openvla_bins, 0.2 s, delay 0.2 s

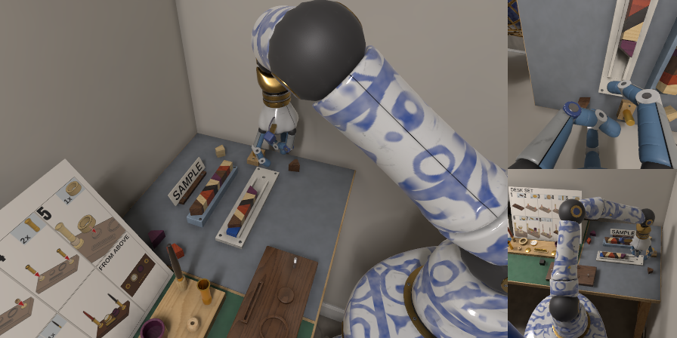R 65 -28 796, 10 78 61, -72 -37 59, 48, tips 0 28 102, 30 17 147, -30 17 147. Base. Camera 606, -2 -74 -67

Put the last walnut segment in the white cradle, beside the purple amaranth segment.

145 123 143 127 105 103 87 128 128 128 128 128 128 128 128 128 128 128 128
